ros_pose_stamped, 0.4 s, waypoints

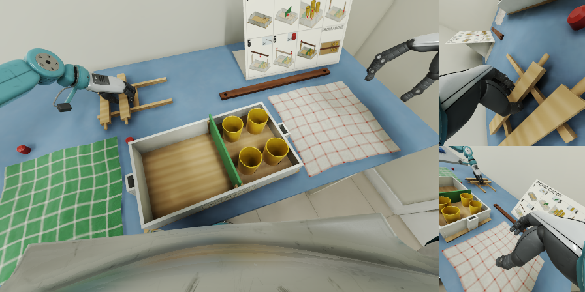R 430 -427 203, -19 29 -94, 82 57 0, 70, tips 15 4 124, 21 89 125, 4 90 125. L 612 300 23, 30 7 -95, -23 97 0, 25, tips 15 -25 124, 22 -65 125, 4 -65 125. Base. Camera 146 -5 490, 47 -4 -88, -8 -100 0
right_pose: {position: {x: 0.4298, y: -0.4265, z: 0.2027}, orientation: {x: -0.459, y: -0.871, z: -0.083, w: 0.155}}
right_gripper: {position: 0.0700}
right_thumb: {thumb_x: 0.0153, thumb_y: 0.0044, thumb_z: 0.1245}
right_index: {index_x: 0.0208, index_y: 0.0894, index_z: 0.1254}
right_middle: {middle_x: 0.0044, middle_y: 0.0896, middle_z: 0.1253}
left_pose: {position: {x: 0.6117, y: 0.3001, z: 0.0230}, orientation: {x: -0.116, y: 0.981, z: 0.019, w: 0.156}}
left_gripper: {position: 0.0250}
left_thumb: {thumb_x: 0.0154, thumb_y: -0.0246, thumb_z: 0.1243}
left_index: {index_x: 0.0215, index_y: -0.0645, index_z: 0.1250}
left_middle: {middle_x: 0.0038, middle_y: -0.0646, middle_z: 0.1254}
base: {forward: 0.0000, left: 0.0000, turn_left: 0.000}

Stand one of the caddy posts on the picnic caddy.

right_gripper: {position: 0.0703}
right_thumb: {thumb_x: 0.0155, thumb_y: 0.0044, thumb_z: 0.1244}
right_index: {index_x: 0.0208, index_y: 0.0896, index_z: 0.1254}
right_middle: {middle_x: 0.0045, middle_y: 0.0889, middle_z: 0.1253}
left_pose: {position: {x: 0.6105, y: 0.2990, z: 0.0400}, orientation: {x: -0.116, y: 0.981, z: 0.019, w: 0.156}}
left_gripper: {position: 0.0100}
left_thumb: {thumb_x: 0.0162, thumb_y: -0.0405, thumb_z: 0.1205}
left_index: {index_x: 0.0211, index_y: -0.0557, index_z: 0.1223}
left_middle: {middle_x: 0.0039, middle_y: -0.0576, middle_z: 0.1235}
base: {forward: -0.0002, left: -0.0003, turn_left: 0.000}
